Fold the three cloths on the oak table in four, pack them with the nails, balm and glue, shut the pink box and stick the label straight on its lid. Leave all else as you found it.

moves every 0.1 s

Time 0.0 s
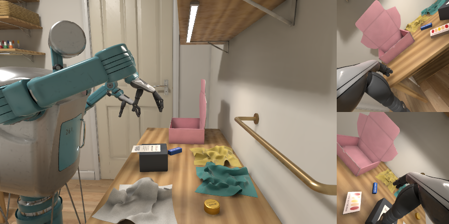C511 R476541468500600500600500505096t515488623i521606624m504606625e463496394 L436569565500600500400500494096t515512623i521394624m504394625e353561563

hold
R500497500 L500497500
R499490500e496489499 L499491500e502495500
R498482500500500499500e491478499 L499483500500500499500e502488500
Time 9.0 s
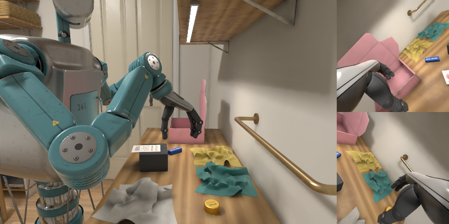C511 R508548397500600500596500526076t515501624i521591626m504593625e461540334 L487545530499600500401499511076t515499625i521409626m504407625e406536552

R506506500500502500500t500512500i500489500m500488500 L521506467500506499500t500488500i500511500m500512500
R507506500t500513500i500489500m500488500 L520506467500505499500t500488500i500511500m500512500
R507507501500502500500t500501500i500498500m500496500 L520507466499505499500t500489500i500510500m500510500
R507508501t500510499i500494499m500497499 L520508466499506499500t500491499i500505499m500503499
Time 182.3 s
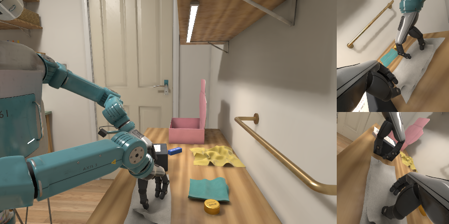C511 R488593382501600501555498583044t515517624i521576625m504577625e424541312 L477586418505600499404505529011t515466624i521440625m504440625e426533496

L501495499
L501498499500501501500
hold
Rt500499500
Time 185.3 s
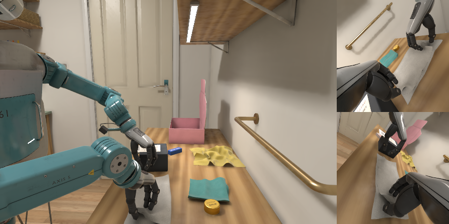C511 R482592370501600502555498583032t515523625i521570626m504570625e417541299 L477584418503600498405504532011t515466624i521440625m504440625e427532496

hold
hold
Rt500506500i500495500m500496501
hold
Rt500506500i500494500m500495500
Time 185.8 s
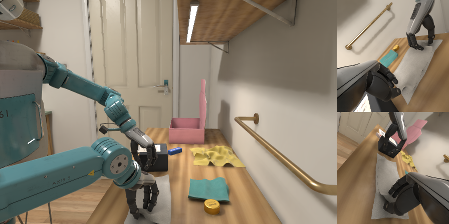C511 R482593370501600502555498583024t515528625i521566626m504567626e417542299 L477584418503600498405504532011t515466624i521440625m504440625e427532496

Rt500505500i500494500m500494500
Rt500504500i500494500m500494500
Rt500505500i500494500m500494500
Rt500505500i500494500m500494500
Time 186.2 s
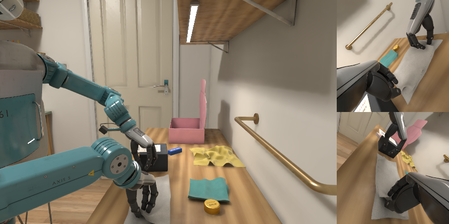C511 R482593370501600502555498583011t515533625i521559626m504560626e417542299 L477584418503600498405504532011t515466624i521440625m504440625e427532496

Rt500505500i500494500m500494500
Rt500505500i500494500m500494500
Rt500505499i500493499m500494499
Rt500506500i500493499m500494500
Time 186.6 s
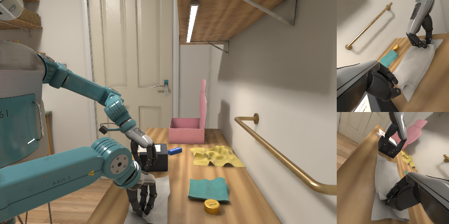C511 R482593370501600502555498583000t515538625i521552626m504553626e417541299 L477584418503600498405504532011t515466624i521440625m504440625e427532496

Ri500494499m500494500
Rt500505499i500496499m500496499
Rt500509497i499493498m500496498
Rt501514496i499491497m500495497
Rt501515495i499490496
Rm501495497
hold
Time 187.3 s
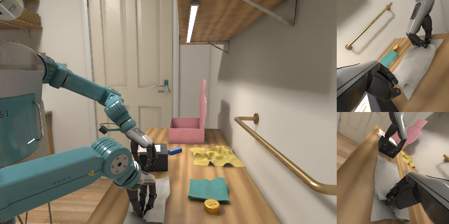C511 R481593370501600502555498583000t516538625i522552626m504550626e417541299 L477584418503600498405504532011t515466624i521440625m504440625e427532496

hold
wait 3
R500498500498500501500
R500496500497500502500
R501494501495500503500
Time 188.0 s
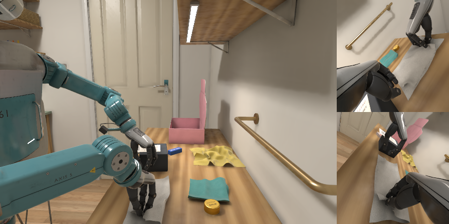C511 R481592370499600500555501583000t515538625i522551626m504550626e418541300 L477584418503600498405504532011t515466624i521440625m504440625e427532496

R502492501494500504500
R502491501493500504500
R502490502492500505500
R503491502491500506500
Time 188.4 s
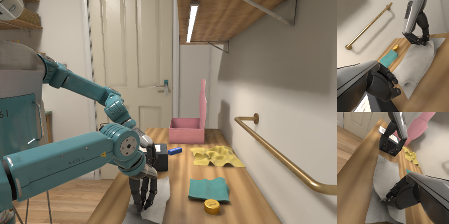C511 R482588370493599490555512583000t515538625i522551626m504550626e423537304 L477584418503600499405504532011t515466624i521440625m504440625e427532496

R503491502491500506500
R503491502491500506500
R504491503491500506500
R504493503492500505500
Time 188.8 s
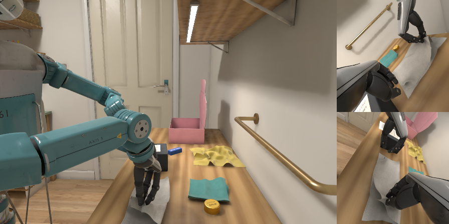C511 R483585370485596477553528580000t515538625i522551626m504550626e429532311 L477584418503600499405504532011t515466624i521440625m504440625e427532496

R503494503493500504500
R502495502495500503500
R502496501496500502500
hold
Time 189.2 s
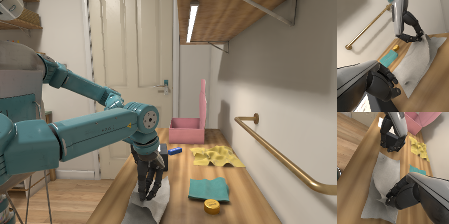C511 R484582371480593469552537577000t515538625i522551626m504550626e432529316 L477584418503600499405504532011t515466624i521440625m504440625e427532496

hold
hold
hold
R499501499499498501500
R498501499498496502500
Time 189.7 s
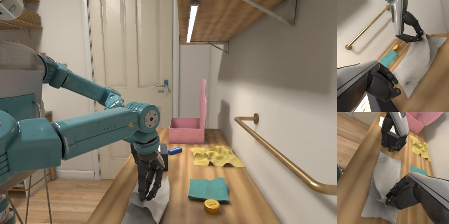C511 R484583370480592467550539578000t515538625i522551626m504550626e432529316 L477584418503600498405504532011t515466624i521440625m504440625e427532496

R496502498497494502500
R495503498496492502500
R495505498495491502500
R496505498495490502500
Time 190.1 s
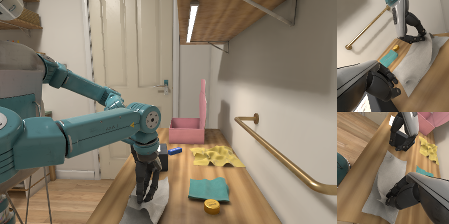C511 R482584369481590460539545580000t515538625i522551626m504550626e433528318 L477584418503600498405504532011t515466624i521440625m504440625e427532496

R496506498495490502500
R496506499495491502500
R497506500495491503500
R498505500496491503500
